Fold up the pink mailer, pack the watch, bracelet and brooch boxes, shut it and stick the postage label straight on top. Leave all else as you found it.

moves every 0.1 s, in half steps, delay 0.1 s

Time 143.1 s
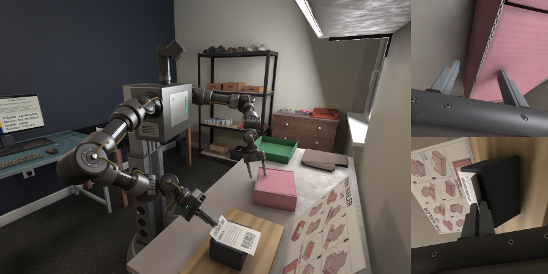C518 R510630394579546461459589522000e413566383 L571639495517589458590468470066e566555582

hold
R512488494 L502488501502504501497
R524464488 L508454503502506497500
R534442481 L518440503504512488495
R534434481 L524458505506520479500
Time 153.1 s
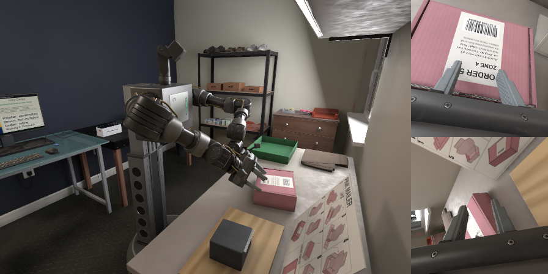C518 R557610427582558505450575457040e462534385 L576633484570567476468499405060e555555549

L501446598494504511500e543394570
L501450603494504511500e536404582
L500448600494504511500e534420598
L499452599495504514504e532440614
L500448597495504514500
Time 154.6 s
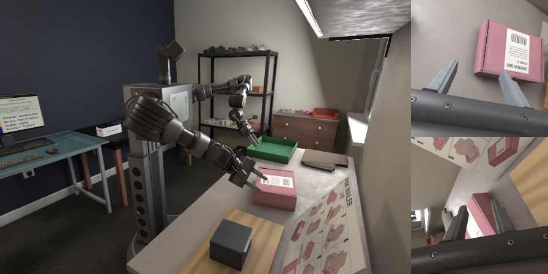C518 R557610427582558506450575458040e462534385 L577608531555575464463484408071e566525603

hold
hold
hold
hold
hold
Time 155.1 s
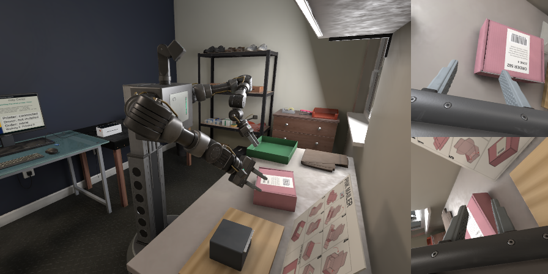C518 R557610427582558505450575457040e462534385 L577608531555575464463484408071e566525603

hold
hold
hold
hold
hold
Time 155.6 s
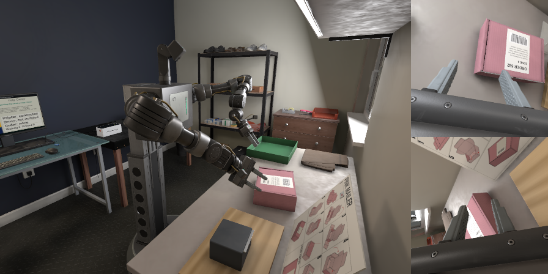C518 R557610427582558505450575457040e462534385 L577608531555575464463484408071e566525603

hold
hold
hold
hold
hold
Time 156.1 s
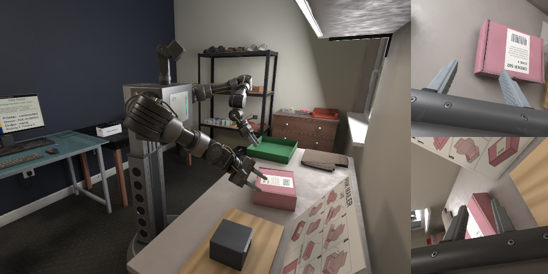C518 R557610427582558505450575457040e462534385 L577608531555575464463483408071e566525603

done
